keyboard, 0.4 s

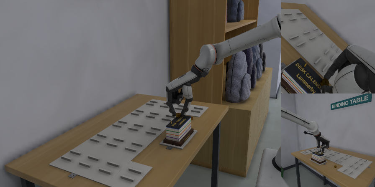R 149 442 1107, -1 100 -1, -95 0 31, 6, tips 19 47 176, 23 86 179, 9 63 100, -14 58 89, -30 57 80. Base. Camera 542, -1 30 95, 100 5 0

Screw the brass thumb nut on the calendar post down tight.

> z7 thumb -7 -14 2 index 3 13 3
